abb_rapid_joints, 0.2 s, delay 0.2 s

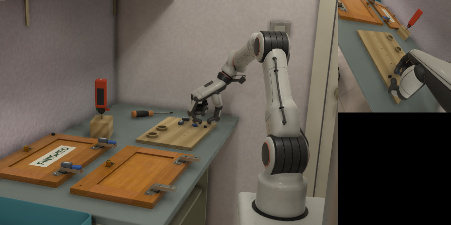R joints 77 28 83 12 89 -132, 317 -527 826, 0 0 -100, 96 28 0, 7, tips 24 46 155, 25 87 157, 9 62 106, -14 57 94, -30 55 85. Torso joints 317. Camera 274 1383 1391, 10 -96 -26, -99 -11 3
MoveAbsJ [77.0,28.2,83.1,12.3,89.2,-132.0], vmax, fine, tool0;
g_MoveTo 6.8;
Set_thumb [24.3,46.1,155.0];
Set_index [25.4,87.0,156.7];
Set_middle [9.1,61.5,105.5];
Set_ring [-13.9,57.1,93.6];
Set_little [-30.4,55.4,84.6];
Set_torso [317.1];

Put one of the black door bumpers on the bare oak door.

MoveAbsJ [77.1,27.2,86.3,13.6,87.1,-132.7], vmax, fine, tool0;
g_MoveTo 7.1;
Set_thumb [24.2,46.2,155.1];
Set_index [25.3,87.0,156.7];
Set_middle [9.1,61.6,105.7];
Set_ring [-14.0,57.9,93.7];
Set_little [-29.5,55.1,84.7];
